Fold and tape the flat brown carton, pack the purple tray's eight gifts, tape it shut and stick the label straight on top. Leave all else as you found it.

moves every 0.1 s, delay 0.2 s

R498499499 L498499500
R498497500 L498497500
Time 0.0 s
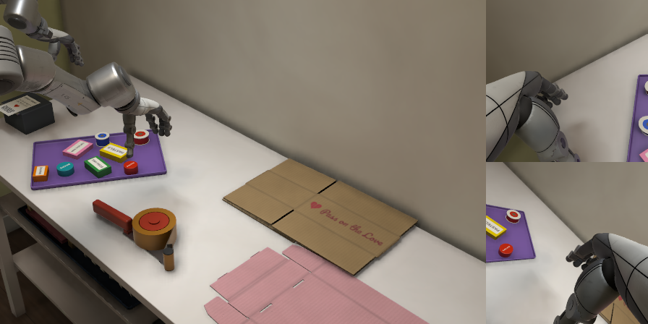C534 R439708586500600500551500586104t509490633i525612635m507613635r489613631e392614495 L368706685500600500448500414104t509510633i525388635m507387635r489387631e271655688

R499492500e503495501 L499492499e502494500
R499484500e504488501 L499485499e502486500
R498477499e503481500 L498478499e501480500
R498473499e501477501 L498473500e501477500
R498472499e500476502 L498472500e501477499
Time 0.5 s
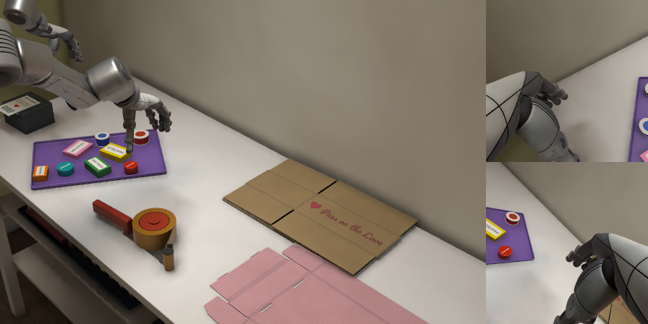C534 R439702586500600500551500586104t509490633i525612635m507613635r489613631e391608495 L368701685500600500449500414104t509510633i525388635m507387635r489387631e271650688

R499474500e501478502 L499474500e502478499
R499478500e503481501 L499478499e502480500
R499479499e504482500 L499479499e502481500
R498478499e503481500 L498478499e501480500
R498477499e503481501 L498478500e501480500
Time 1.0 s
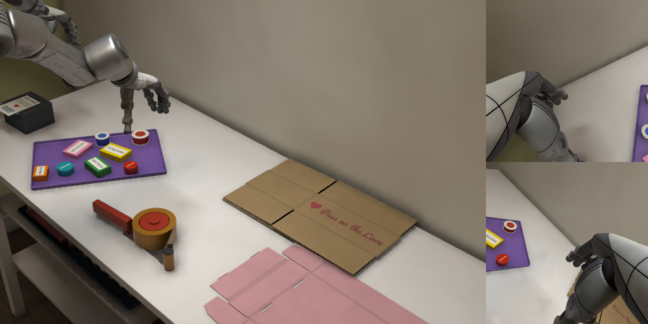C534 R439689586500600500551500586104t509490633i525612635m507613635r489613631e390596495 L368688685500600500449500414104t509510633i525388635m507387635r489387631e271638688

R498477499e503481501 L498478500e501480500
R498478500e503481501 L498478500e502480500
R498479500e504482501 L499478499e502480500
R498480499e505483500 L499480499e502481500
R499484499e508486499 L499485499e502483500
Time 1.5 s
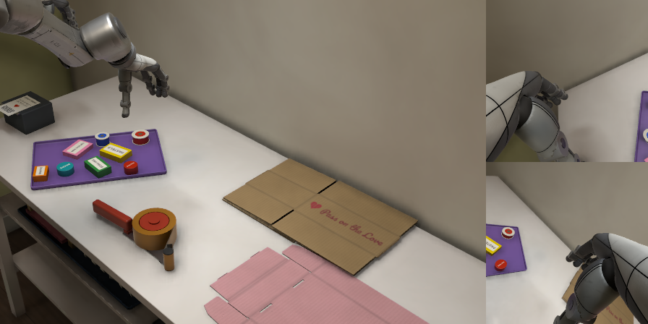C534 R439678587500600500551500586104t509490633i525612635m507613635r489613631e390585495 L368677685500600500449500414104t509510633i525388635m507387635r489387631e271627688

R499491499e507493500 L498491500
hold
R498499500
hold
L498498499
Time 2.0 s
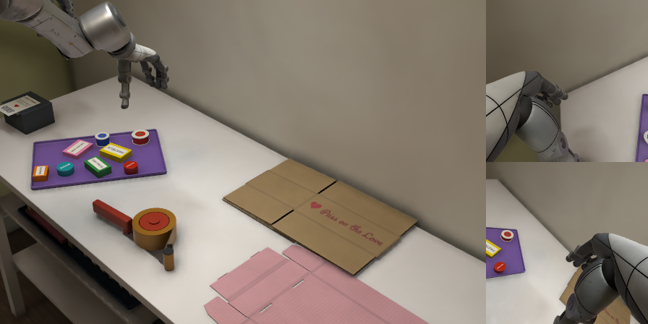C534 R439674586499600500552500586104t509490633i525612635m507613635r489613631e392580495 L368673685500600500449500414104t509510633i525388635m507387635r489387631e271622688

hold
R499506512499506502500t501503501i500496501m500496500r500496500 Lt501496501i500504501m500504500r500504500
R500516532498514506500t501507501i500493501m500493500r500493500 Lt501493501i500507501m500507500r500507500
R502522541498518508500t502510501i500491500m500490500r500490500 Lt502490500i500510500m500510500r500510500
R505517532499516506500t502511500i500490499m500489500r500490500e558589499 Lt502490500i500510500m500511500r500511500
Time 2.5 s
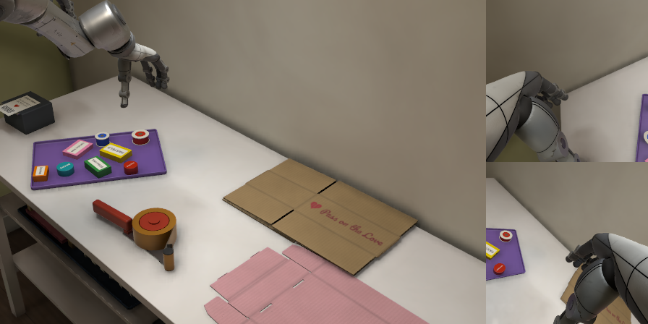C534 R439678595494600498562505579096t509495634i525606636m506607635r489608631e400587497 L368673685500600500449500414095t510504634i525394636m506393635r489392631e271622688

R504510520500513504500t501509499i500490499m500489500r500489500e549606496 Lt502490500i500510500m500511500r500511500
R499507516500510503500t501509500i500490500m500489500r500489500 Lt502490500i500510500m500511500r500511500
R495508518500508503500t501509500i500490500m500489500r500489500 Lt502490500i500510500m500511500r500510500
R497510520499508503500t502510500i500490500m500489500r500489500 Lt502490500i500510500m500511500r500511500
R500515530498513506500t502510500i500489500m500489500r500489500 Lt502490500i500510500m500511500r500511500
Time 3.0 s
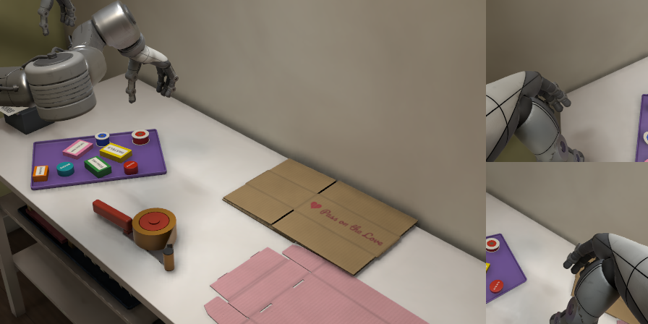C534 R441685606485599500576512563064t512510634i525590635m506590635r489590631e422632499 L369673685500600500448500414062t512489634i525410636m506410635r489409631e271621688

R502522543498520509500t502510500i500489500m500489500r500489500 Lt502490500i500510500m500511500r500511500
R502528552497524510500t502510500i500489500m500489500r500489500 Lt501491500i500511499m500511500r500511500
R502530555497525510500t502509500i500489500m500489500r500489500 Lt501491500i500511499m500511500r500511500
R501529555497526510500t502509500i500489500m500489500r500489500 Lt501491500i500511500m500511500r500511500
R501528554497526510500t502509500i500489500r500493500 Lt502491500i500510500m500505500r500505500
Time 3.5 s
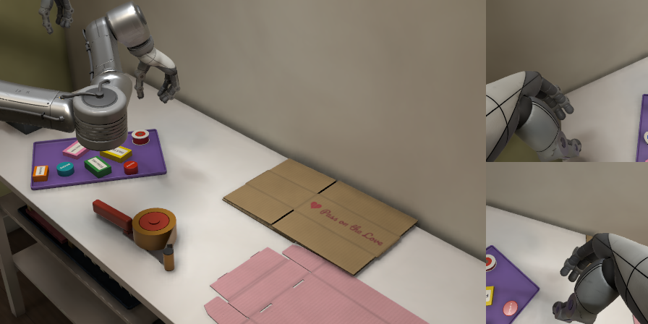C534 R442697628470595503590527534034t514524634i525575635m506574635r489575631e430659529 L369673685500600500449500414034t514476634i525425635m506426635r489425631e271622688

R502529553497526510500t502510500i500495500m500495500r500495500 Lt501491500i500504500m500505500r500505500
R502530553498527510500t500501500i500499500m500499500r500496500 Lt500497500i500503500m500503500r500503500
R503530553498527509500t500509497i499494498m500495498 Lt500497500
R503529552497526509500t500500501i500498500m500498500 Lt500498499i500503499m500501499
R502529552498526510500t500502500 Lt501491498i499506499m500503499
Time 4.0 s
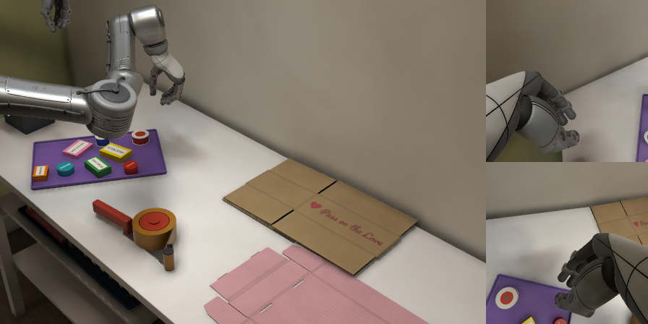C534 R443712657455588516588547489015t516534634i525565635m506566635r489565631e425672565 L368673685500600500449500414016t516466634i525434636m506434635r489434631e271621688

R502529551498526509500t500500501 Lt500501500i500500501m501500500
R502522539499521506500t501509497i499495498m500497499 Lt500497500i500501500m500501500
R501509518500511502500t500499500i500500499m500499500 Lt499503501i501497500m500499500
Rt500499501i500501501
Rm500502501
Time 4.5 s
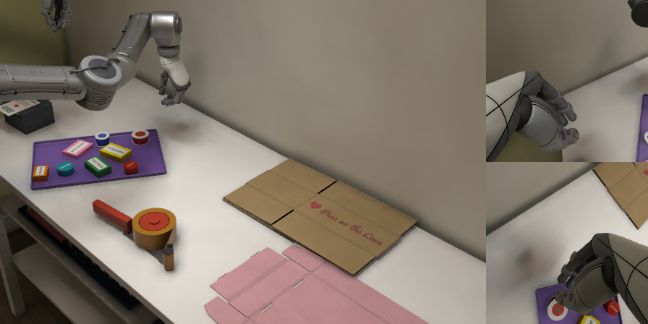C534 R443724680450582529570558457005t517540633i524560634m506563635r489565631e411671594 L368673686500600500449500414010t517462634i525437635m507436635r489434631e271621688

Rm500501500
hold
hold
L497499501
R497498498 L497499500
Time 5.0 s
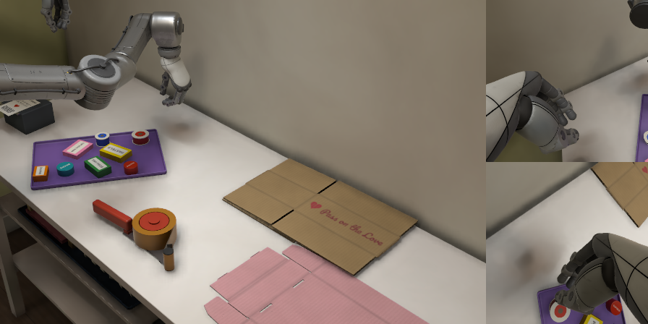C534 R444724679451582530570557457011t516537635i525564636m506564635r489565631e411671593 L368673685500600500449500414013t516464634i525435635m507435635r489434631e271621688

hold
L498499499
hold
hold
L498500498499500499500
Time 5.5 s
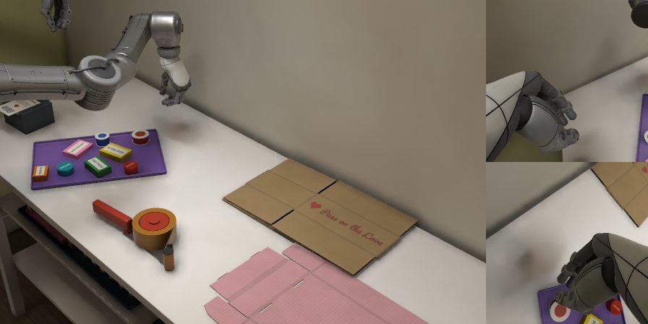C534 R444724679452582530570557457011t516537635i525564636m506564635r489565631e412672592 L368673685500600500449500414013t516464634i525435635m507435635r489434631e270621689

L500501494496499498500
R498498499 L502503489492497496500e500505501
L504504483488496493500e498506502
L505505477483494491500e496508503
L506505471478491489500e497510503
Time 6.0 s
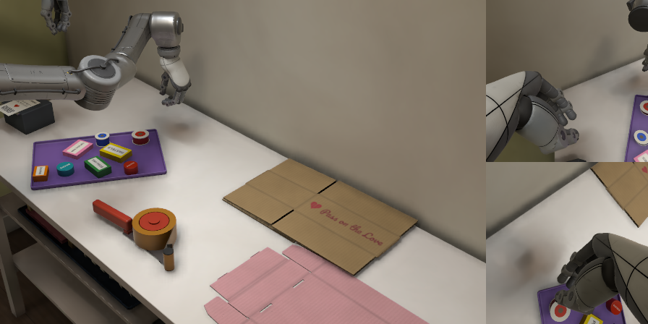C534 R444724679452582530570557457011t516537635i525564636m506564635r489565631e412672593 L370674681506599490451494413013t516464634i525435635m507435635r489434631e270623689

L508502466473489488500e495513504
L510498463468486488500e495515504
L511493461462483488500e495516504
L512485461457479488500e492518505
L512478464453475490500e492520505
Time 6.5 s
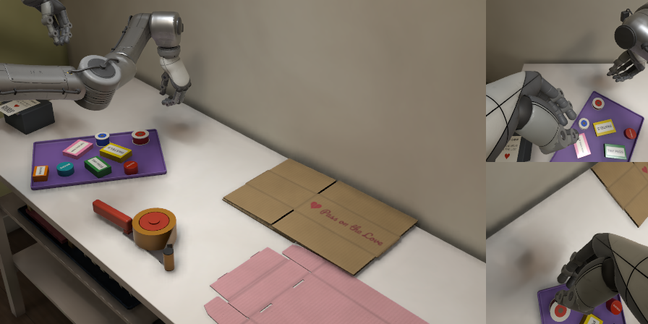C534 R444724679452582530570557457011t516537635i525564636m506564635r489565631e412672593 L376674661532579447466457416013t516464634i525435635m507435635r489434631e267628691

L512471470447472492500e491522505
L513464478442469495500e489522505
L514459490437467498500e489524504
L514457505432465502500e488526505
L513459521428464506500e488527504
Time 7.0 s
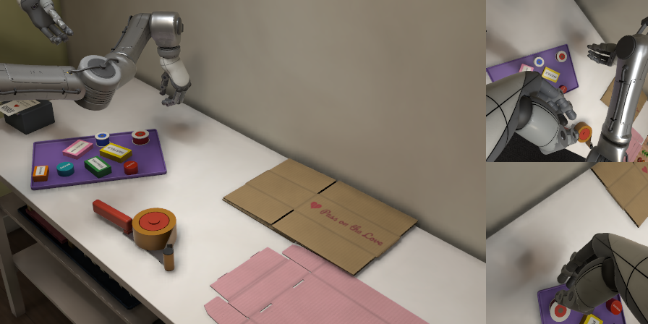C534 R444724679452582530570557457011t516537635i525564636m506564635r489565631e412672593 L387653647577500437492401489013t516464634i525435635m507435635r489434631e262636693

Re498496506 L511466536424465508500e487529504
L509476550421465510500e486532502
L507490561420465512500e488531501
L504507568420466512500e489530500
L501526572420465513500
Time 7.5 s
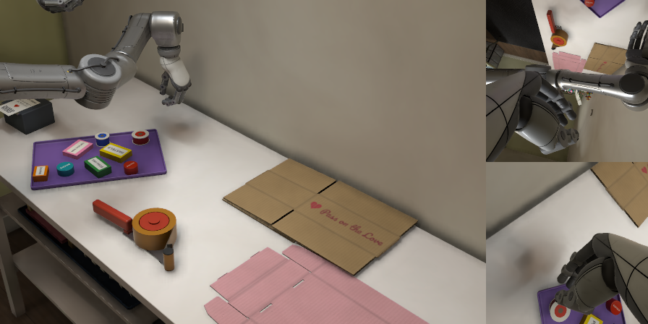C534 R444724679452582530570557457011t516537635i525564636m506564635r489565631e412671592 L393640670598482511481454587013t516464634i525435635m507435635r489434631e255648695

L496546572421464514500
L490564566424462515500
L482579559427460517500e497524497
L474587552429457518500e497523496
L466588547430452518500e502515497
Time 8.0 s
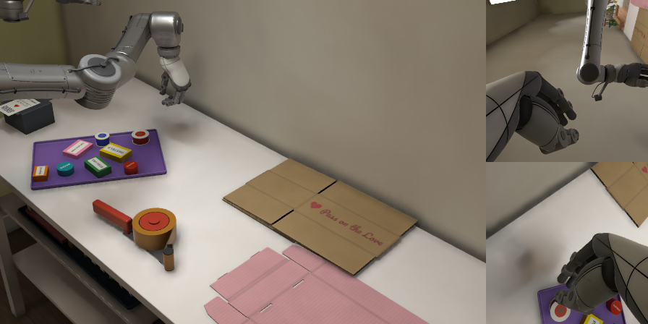C534 R444724679452582530570557457011t516537635i525564636m506564635r489565631e412671592 L390669708567559545426553542013t516464634i525435635m507435635r489434631e250659694

L460578543434447517500e506505498
L458561540442445515500e510497499
L459544537451445513500e513492499
L462528534459446510500e517488500
L463516530465447509500e516486499
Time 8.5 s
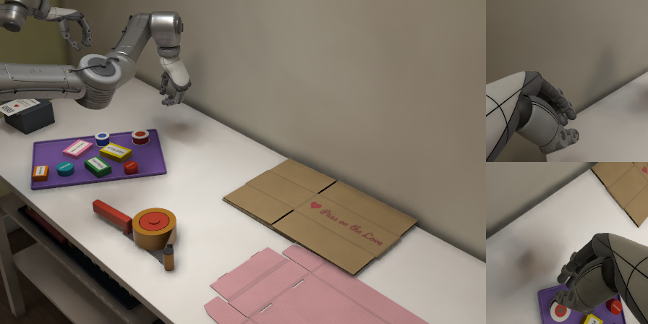C534 R444724679452582530570557457011t516537635i525564636m506564635r489565631e412671592 L370708728527596488437508423013t516464634i525434635m507435635r489434631e252661694

L465508526471450508500e517485499
L467503522476453507500e517485499
L470499517479456507500e517486498
L472496512482460507500e517488498
L475494508485465507500e515489497
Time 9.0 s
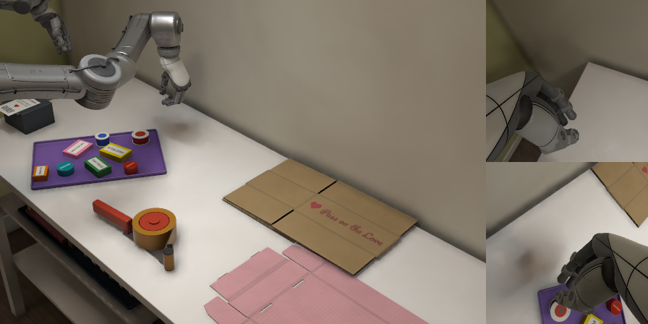C534 R444724679452582530570557457011t516537635i525564636m506564635r489565631e412671592 L353713740538586466519457412013t516464634i525434635m507435635r489434631e257654694

L478494505487470506500e514491497
L481494502489474506500e515492497
L484494501491479505500e514493497
L487494500493484504500
L490495499495488504500
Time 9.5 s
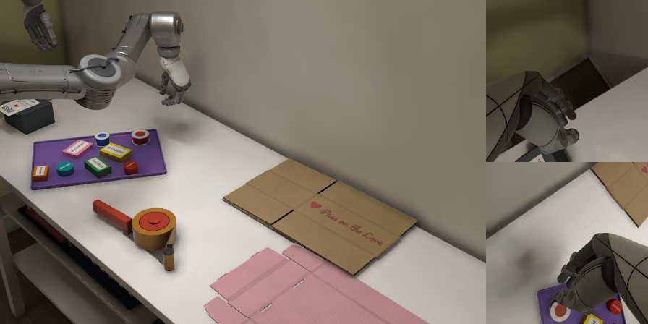C534 R444724679452582530570557457011t516537635i525564636m506564635r489565631e412671592 L343711743547583469563444446013t516464634i525434635m507435635r489434631e260649694

L494497498497493503500
L497498499499497501500
hold
L498499499
hold
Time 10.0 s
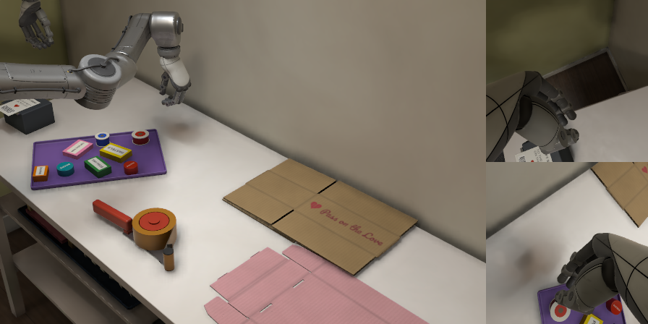C534 R444724679452582530570557457011t516537635i525564636m506564635r489565631e412671592 L341710743548583471571444457013t516464634i525434635m507435635r489434631e261648693

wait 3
L499498497
hold
hold
L498499498
hold
hold
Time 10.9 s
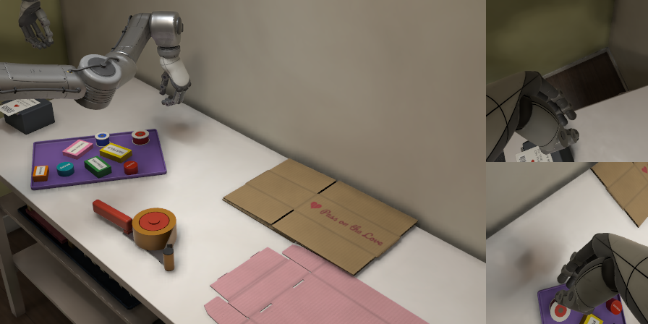C534 R444724679452582530570557457011t516537635i525564636m506564635r489565631e412671592 L341709743548583471571444457013t516464634i525434635m507435635r489434631e261648693

B500496499
B500490498
B500483497
L502498497 B500476495
B500468493
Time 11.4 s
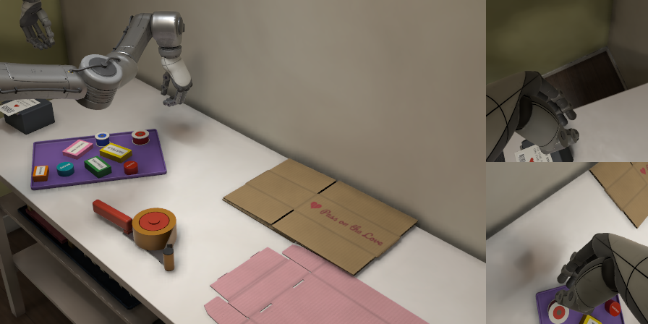C534 R447724677452582530570557457011t516537635i525564636m506564635r489565631e415671590 L344709741548583470570444456013t516464634i525434635m507435635r489434631e265648692

B501461491
B501455490
B500450489
B500445488
B500440487
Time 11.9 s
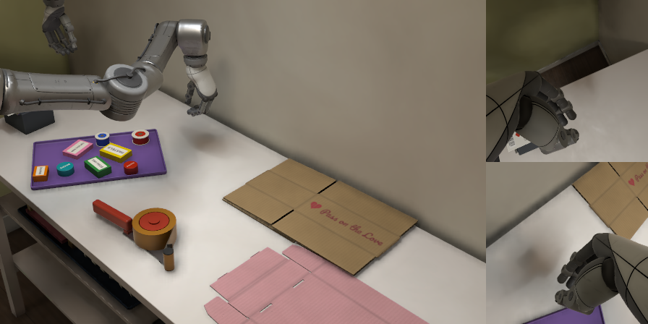C534 R470724660453582532568557454011t516537635i525564636m506564635r489565631e434671574 L369709728547583469569444454013t516464634i525434635m507435635r489434631e287648681

B500436486
B500432485
B500429485
B500427484
B500427484
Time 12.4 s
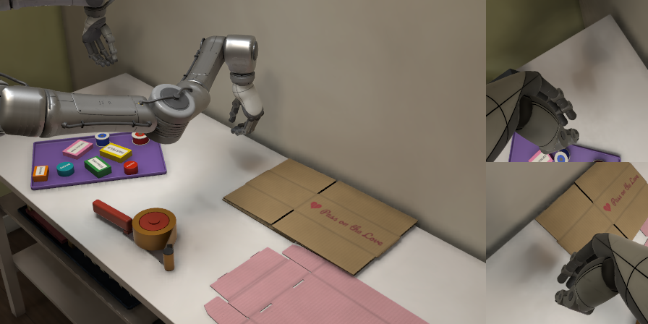C534 R508724629455582535566557451011t516537635i525564636m506564635r489565631e465671548 L411709702545583466566444450013t516464634i525434635m507435635r489434631e323648662

B500426484
B500426484
B500427484
B500428484
B500431485
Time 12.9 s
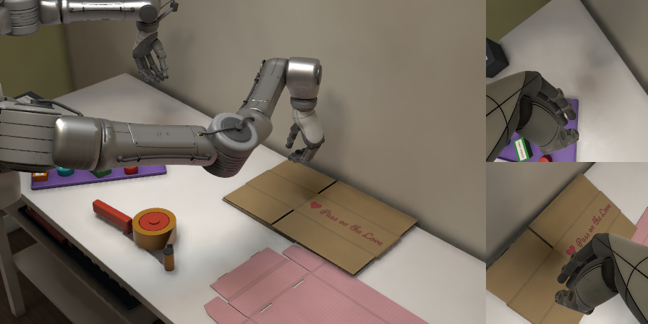C534 R545724594457582537563557447011t516537635i525564636m506564635r489565631e497671516 L453709673542583464563444446013t516464634i525434635m507435635r489434631e363648639

B500434485
B500438486
B500442487
B501447489
B501453490
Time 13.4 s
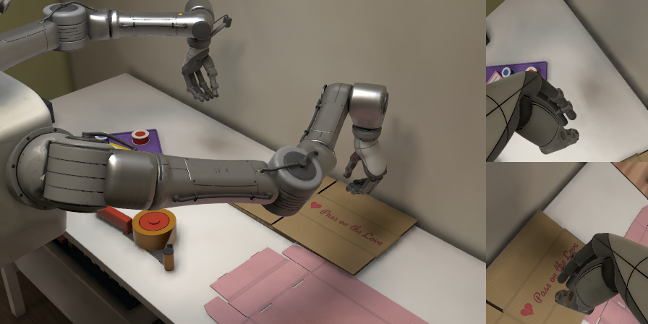C534 R575724563459582540560557444011t516537635i525564636m506564635r489565631e524671487 L487709646541583462560444443013t516464634i525434635m507435635r489434631e396648616

B500459491
B500465492
B500472494
B500479496
B500486497
